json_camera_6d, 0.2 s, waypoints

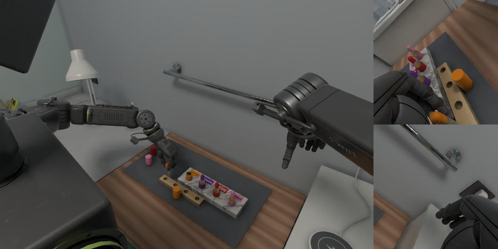R 250 69 529, 1 84 54, 72 -38 58, 81, tips 13 -10 103, 18 89 104, 3 90 105, -11 90 102, -24 88 86. L -72 159 878, 1 84 54, -86 -27 43, 7, tips 13 -28 104, 21 -47 106, 5 -47 105, -8 -33 51, -18 -33 45. Base. Camera 1478, -1 -84 -54
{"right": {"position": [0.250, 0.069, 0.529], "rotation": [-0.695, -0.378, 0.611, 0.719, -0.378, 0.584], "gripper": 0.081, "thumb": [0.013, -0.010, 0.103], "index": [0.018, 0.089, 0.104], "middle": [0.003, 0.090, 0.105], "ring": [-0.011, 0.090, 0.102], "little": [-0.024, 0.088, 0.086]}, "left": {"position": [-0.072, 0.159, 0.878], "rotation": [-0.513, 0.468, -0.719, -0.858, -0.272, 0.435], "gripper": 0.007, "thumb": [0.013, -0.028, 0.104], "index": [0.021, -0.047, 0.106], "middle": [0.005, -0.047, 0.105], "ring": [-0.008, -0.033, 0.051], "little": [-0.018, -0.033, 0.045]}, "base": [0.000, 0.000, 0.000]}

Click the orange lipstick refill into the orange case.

{"right": {"position": [0.250, 0.069, 0.529], "rotation": [-0.696, -0.379, 0.611, 0.718, -0.377, 0.584], "gripper": 0.081, "thumb": [0.013, -0.010, 0.103], "index": [0.018, 0.089, 0.104], "middle": [0.003, 0.090, 0.105], "ring": [-0.011, 0.090, 0.102], "little": [-0.024, 0.088, 0.086]}, "left": {"position": [-0.025, 0.137, 0.857], "rotation": [-0.513, 0.468, -0.719, -0.858, -0.296, 0.420], "gripper": 0.000, "thumb": [0.014, -0.041, 0.100], "index": [0.019, -0.039, 0.103], "middle": [0.004, -0.041, 0.102], "ring": [-0.008, -0.033, 0.049], "little": [-0.018, -0.034, 0.044]}, "base": [0.000, 0.000, 0.000]}
